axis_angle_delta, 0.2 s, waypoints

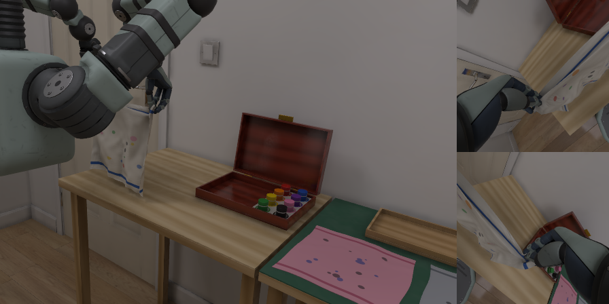R 389 -44 272, -25 -2 -97, 97 5 -25, 0, tips 11 37 103, 18 41 105, 3 41 107, -10 38 102. L 376 173 271, -26 -1 -97, -97 -4 26, 0, tips 13 -40 104, 19 -46 107, 3 -40 105, -10 -38 103. Base. Camera -276 -797 470, 77 56 -30, 61 -79 8

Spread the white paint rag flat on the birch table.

right position: 0.0 -0.1 -0.1; rotation: -0.24 -0.14 0.96 0.4; thumb: 0.8 3.8 -2.7; index: -0.3 -2.4 -1.5; middle: 0.2 -1.6 -1.1; ring: 0.0 0.0 0.0
left position: 0.1 0.1 -0.1; rotation: 0.81 -0.06 0.59 0.3; thumb: 0.7 -4.2 -3.0; index: -0.5 3.0 -1.7; middle: 0.2 1.3 -0.8; ring: 0.0 0.0 0.0
